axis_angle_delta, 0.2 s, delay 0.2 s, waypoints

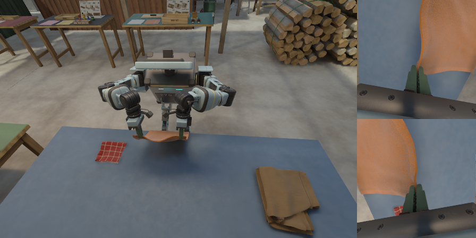R 623 -103 1073, 25 9 -96, 97 1 25, 3. L 618 109 1073, 27 -7 -96, -96 1 -27, 2. Base. Camera 1131 164 1736, -69 -8 -72, -8 100 -4

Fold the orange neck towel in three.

right position: 1.5 0.0 0.1; rotation: 0.01 -1.00 0.00 1.5; gripper: 0.6
left position: 1.6 0.0 0.1; rotation: 0.01 -1.00 0.00 1.5; gripper: 0.0
base: 0.0 0.0 0.0
